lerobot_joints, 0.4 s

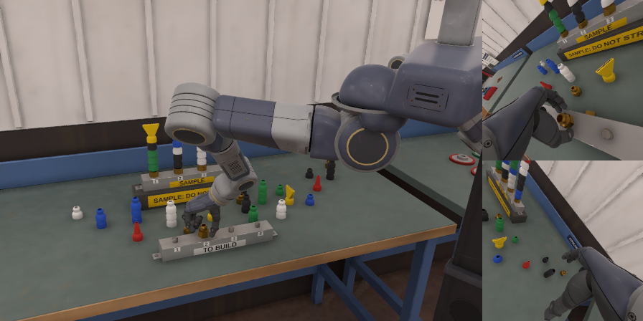R joints 94 60 -64 111 65 -85 2, 407 -418 1107, 0 0 -100, 100 0 0, 96, tips 15 -12 123, 24 105 124, 6 106 125, -10 40 66, -21 39 60. L joints 31 91 -135 95 34 -52 116, 521 186 911, 3 0 -100, -97 -25 -3, 40, tips 15 -19 124, 23 -74 125, 6 -74 126, -10 -41 66, -21 -39 60. Torso joints 686. Base. Camera -221 866 1555, 61 -68 -40, -74 -67 2
{"right_j1.pos": 94.1, "right_j2.pos": 59.8, "right_j3.pos": -64.0, "right_j4.pos": 110.9, "right_j5.pos": 65.1, "right_j6.pos": -85.3, "right_j7.pos": 2.4, "right_grip.pos": 100, "right_thumb_x.pos": 15.1, "right_thumb_y.pos": -12.3, "right_thumb_z.pos": 123.0, "right_index_x.pos": 23.9, "right_index_y.pos": 105.4, "right_index_z.pos": 124.4, "right_middle_x.pos": 5.9, "right_middle_y.pos": 106.3, "right_middle_z.pos": 125.3, "right_ring_x.pos": -9.9, "right_ring_y.pos": 40.1, "right_ring_z.pos": 66.1, "right_little_x.pos": -21.2, "right_little_y.pos": 38.8, "right_little_z.pos": 59.8, "left_j1.pos": 31.0, "left_j2.pos": 90.6, "left_j3.pos": -134.6, "left_j4.pos": 95.4, "left_j5.pos": 33.7, "left_j6.pos": -51.6, "left_j7.pos": 116.5, "left_grip.pos": 42, "left_thumb_x.pos": 14.9, "left_thumb_y.pos": -19.1, "left_thumb_z.pos": 124.4, "left_index_x.pos": 23.4, "left_index_y.pos": -74.4, "left_index_z.pos": 125.1, "left_middle_x.pos": 6.2, "left_middle_y.pos": -74.1, "left_middle_z.pos": 125.5, "left_ring_x.pos": -10.2, "left_ring_y.pos": -40.8, "left_ring_z.pos": 65.8, "left_little_x.pos": -21.0, "left_little_y.pos": -39.2, "left_little_z.pos": 59.5, "t1.pos": 686.4, "forward.pos": 0.0, "left.pos": 0.0, "turn_left.pos": 0.0}

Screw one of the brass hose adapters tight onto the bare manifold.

{"right_j1.pos": 94.0, "right_j2.pos": 60.1, "right_j3.pos": -63.7, "right_j4.pos": 111.0, "right_j5.pos": 65.4, "right_j6.pos": -85.6, "right_j7.pos": 2.7, "right_grip.pos": 100, "right_thumb_x.pos": 14.9, "right_thumb_y.pos": -12.0, "right_thumb_z.pos": 123.1, "right_index_x.pos": 23.5, "right_index_y.pos": 105.5, "right_index_z.pos": 124.3, "right_middle_x.pos": 5.4, "right_middle_y.pos": 106.3, "right_middle_z.pos": 125.3, "right_ring_x.pos": -10.0, "right_ring_y.pos": 40.2, "right_ring_z.pos": 65.8, "right_little_x.pos": -21.2, "right_little_y.pos": 39.0, "right_little_z.pos": 59.8, "left_j1.pos": 26.7, "left_j2.pos": 83.9, "left_j3.pos": -124.9, "left_j4.pos": 90.0, "left_j5.pos": 44.4, "left_j6.pos": -73.0, "left_j7.pos": 125.3, "left_grip.pos": 42, "left_thumb_x.pos": 14.9, "left_thumb_y.pos": -19.3, "left_thumb_z.pos": 124.4, "left_index_x.pos": 23.4, "left_index_y.pos": -74.5, "left_index_z.pos": 125.0, "left_middle_x.pos": 6.1, "left_middle_y.pos": -74.2, "left_middle_z.pos": 125.5, "left_ring_x.pos": -10.2, "left_ring_y.pos": -40.8, "left_ring_z.pos": 65.1, "left_little_x.pos": -20.7, "left_little_y.pos": -39.3, "left_little_z.pos": 59.6, "t1.pos": 684.1, "forward.pos": 0.0, "left.pos": 0.1, "turn_left.pos": 0.0}
